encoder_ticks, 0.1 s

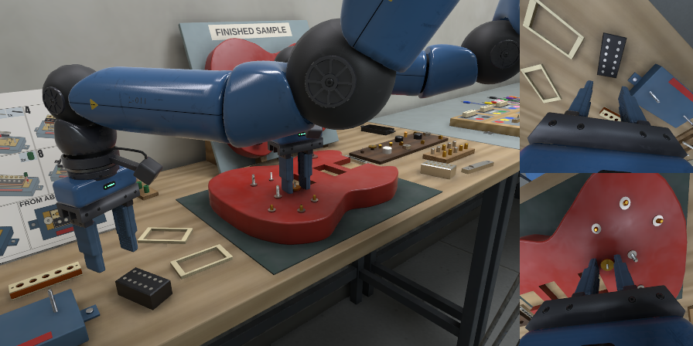R joints -34 23 72 0 -94 54, 490 60 62, 0 0 -100, 34 94 0, 29. L joints 24 24 68 0 -93 -9, 541 416 60, 0 0 -100, -24 97 0, 48. Torso joints 805. Base. Camera 58 587 340, 67 -66 -35, -72 -70 -5
1662,2306,2864,2046,975,2657,29,2316,2326,2827,2048,989,1940,48,805,0,0,2048

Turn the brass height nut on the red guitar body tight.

1662,2306,2863,2047,976,2344,29,2316,2327,2827,2048,990,1940,48,805,0,0,2048
